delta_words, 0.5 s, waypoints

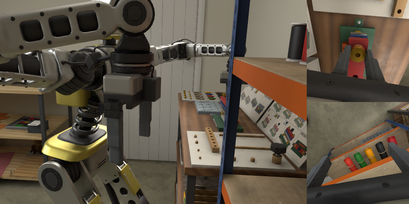R -33 178 432, 0 100 0, 33 0 94, 110. L 341 262 1109, 0 100 0, -98 0 22, 27. Base. Camera 399, 0 24 97, 100 -2 0

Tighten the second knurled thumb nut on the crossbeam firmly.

R right 0 L right 0 cw 68 close 27 B500500500
